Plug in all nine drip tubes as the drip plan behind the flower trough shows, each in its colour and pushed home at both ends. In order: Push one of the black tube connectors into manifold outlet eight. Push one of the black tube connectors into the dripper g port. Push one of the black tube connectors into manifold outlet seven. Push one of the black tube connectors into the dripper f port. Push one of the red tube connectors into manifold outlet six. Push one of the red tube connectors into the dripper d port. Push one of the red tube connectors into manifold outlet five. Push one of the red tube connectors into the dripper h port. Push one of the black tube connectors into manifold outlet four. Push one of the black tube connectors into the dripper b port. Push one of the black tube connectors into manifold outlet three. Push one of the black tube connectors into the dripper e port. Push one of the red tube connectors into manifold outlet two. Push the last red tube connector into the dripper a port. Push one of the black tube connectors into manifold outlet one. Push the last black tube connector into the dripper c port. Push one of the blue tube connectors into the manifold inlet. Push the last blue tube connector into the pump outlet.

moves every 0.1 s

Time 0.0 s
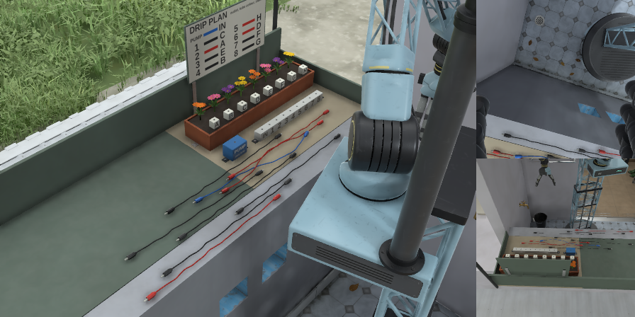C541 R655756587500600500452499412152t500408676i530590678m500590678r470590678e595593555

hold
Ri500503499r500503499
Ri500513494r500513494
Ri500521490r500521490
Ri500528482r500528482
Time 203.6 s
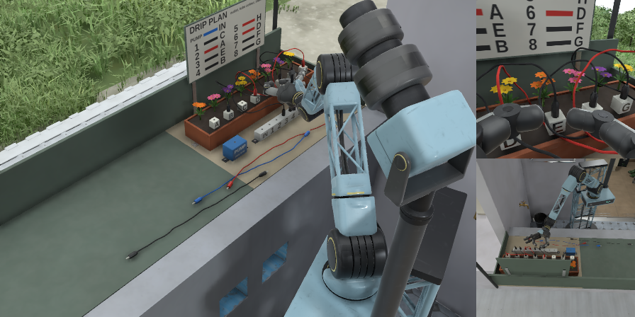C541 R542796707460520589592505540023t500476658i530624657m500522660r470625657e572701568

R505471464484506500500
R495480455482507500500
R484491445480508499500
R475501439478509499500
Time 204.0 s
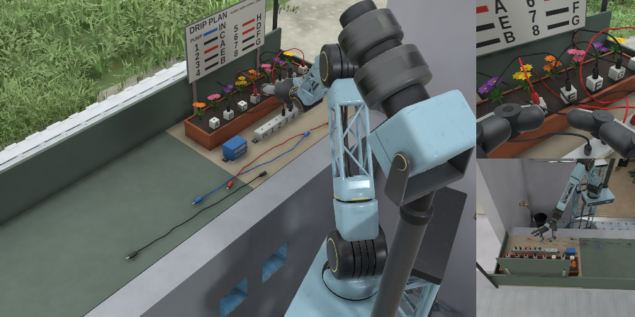C541 R539790687469542585595514528023t500476658i530624657m500522660r470625657e570682549

R473506439477510499500
R471509440477510499500
R470511441477509499500
R472512446479509499500
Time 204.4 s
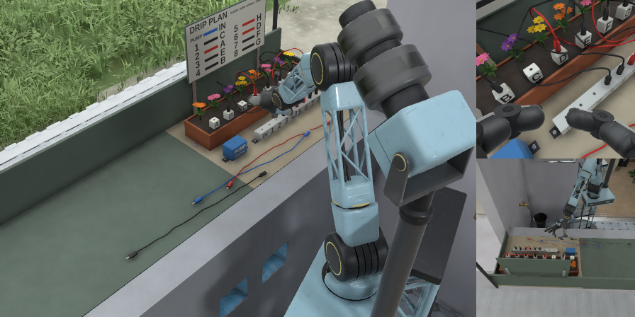C541 R527795662480566572598520509023t500476658i530624657m500522660r470625657e562671531

R475512452481508499500
R473513453481508499500
R473514451480508499500
R472515449479508499500
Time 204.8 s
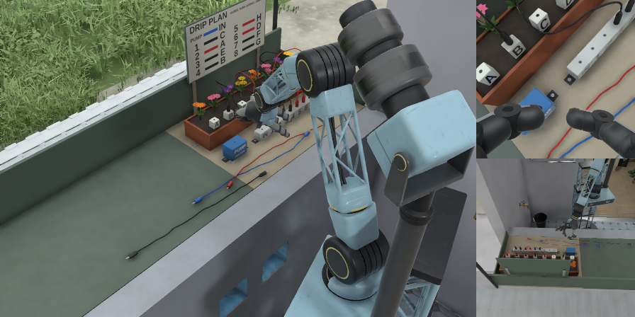C541 R516801642487583555598520492023t500476658i530624657m500522660r470625657e552669521

R471517447478509499500
R470519445477509499500e486502495
R468521444477509499500e487504502
R470524445477509499500e485507507
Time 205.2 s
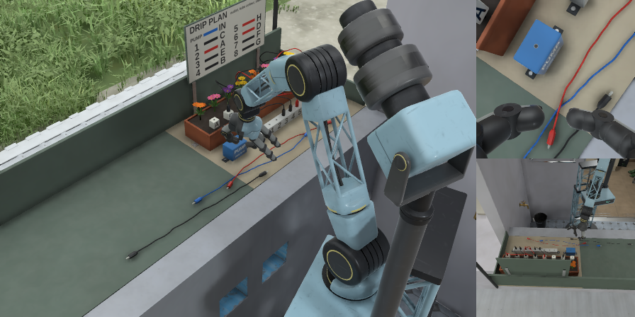C541 R504809618493596528595515473023t500476658i530624657m500522660r470625657e546669517

R471528447477509499500e483511513
R473533453477508499500
R481539467479507499500
R489541480482506500500
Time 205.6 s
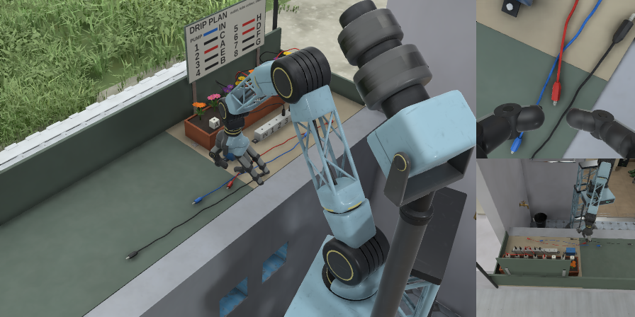C541 R495824601496600500591503459023t500476658i530624657m500522660r470625657e539674524

R495536491488504500500
R499525498493502500500
R500512500
hold
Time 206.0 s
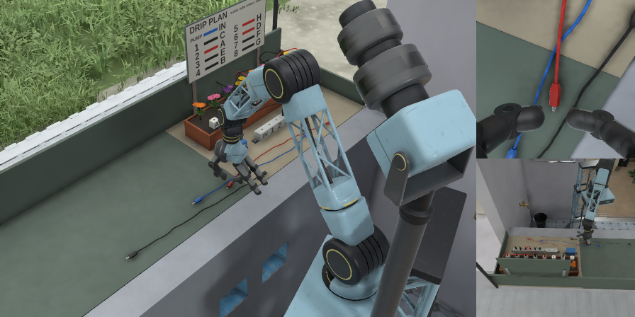C541 R494832600496600491590500457023t500476658i530624657m500522660r470625657e534681533

hold
hold
R501509506500502501500
R503516510499504501500
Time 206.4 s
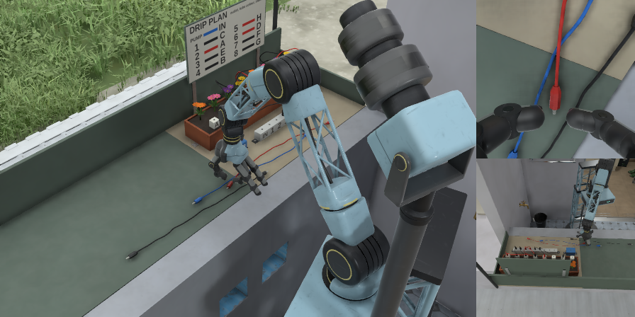C541 R494834601495599491589500455023t500476658i530624657m500522660r470625657e534682534

R503518508
R501514503
R500510500
R500508500
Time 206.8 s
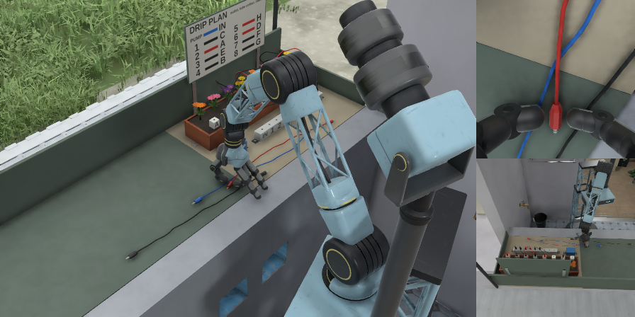C541 R495840602495599490589500454023t500476658i530624657m500522660r470625657e533685539

R500507500
R500505499
R500504499
hold
Rt500498501m500497500
Rm500495500
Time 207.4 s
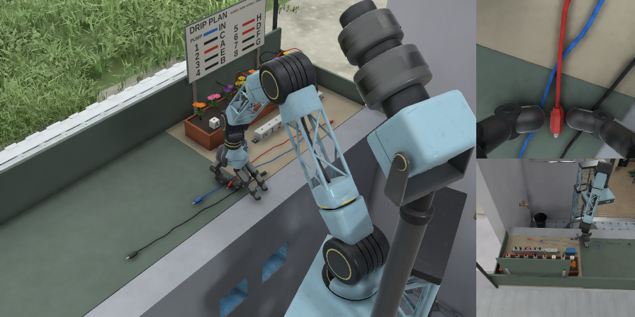C541 R494841602495599491589501454022t500477656i530624657m500521660r470625657e532686540

hold
Rm500495500
Rm500495500
Rm500495500
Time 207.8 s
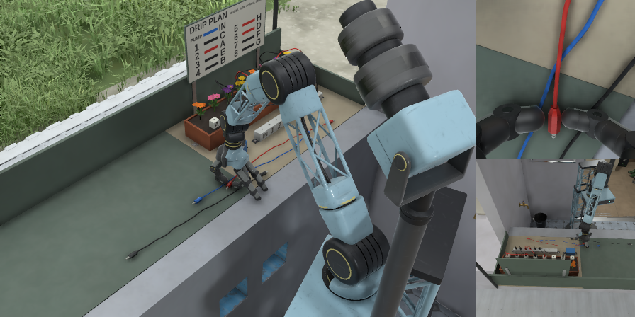C541 R495841602495599491589500454016t500476656i530624657m500516660r470625657e532686540

Rm500495500
Rm500495500
Rm500495500
Rm500495500
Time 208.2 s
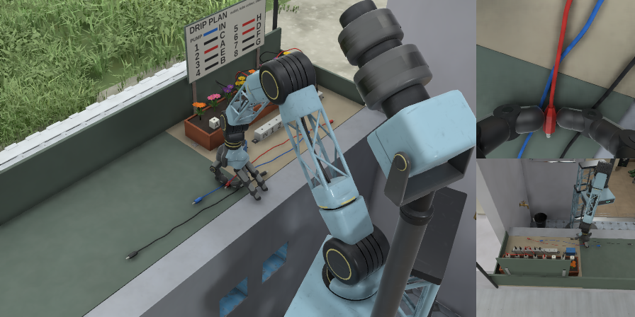C541 R495841602495599491589500454011t500476656i530624657m500510660r470625657e532686540

Rt500504501i500499501m500495497r500499501
Rt500511497i500495504m500485490r500495504
Rt500517494i500493506m500476483r500493506
Rt500518492i500493506m500475481r500493506
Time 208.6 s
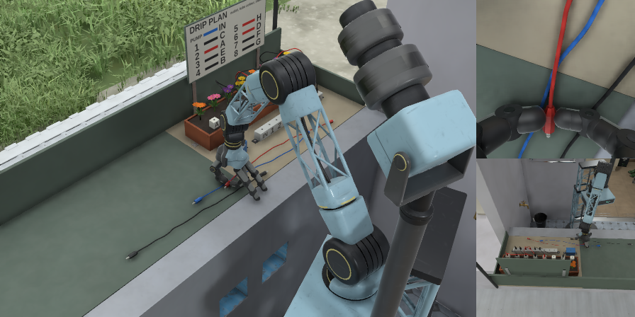C541 R494841602495599491589500454007t500478656i530623658m500508659r470621660e532686540

Ri500492506m500475482r500492506
Rt500518492i500492506r500492506
Rm500474482r500492506
Ri500492506r500492505
